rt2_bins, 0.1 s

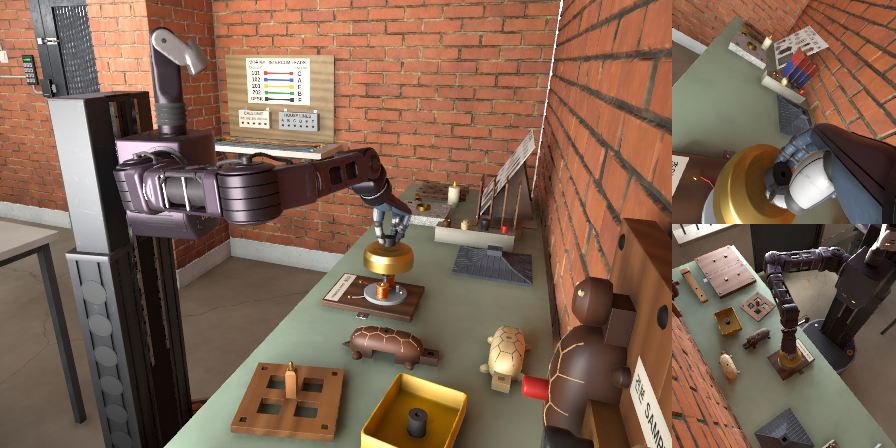R 532 -10 145, 0 1 -100, 67 74 1, 22, tips 12 23 104, 20 57 105, 5 58 105, -9 36 47, -18 35 43. Base. Camera 572 -950 506, -15 93 -33, 99 17 1

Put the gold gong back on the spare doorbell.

0 128 126 119 127 128 129 233 128 128 128 128 128 128 128 128 128 128 128 128 128 128 128 128 128 128
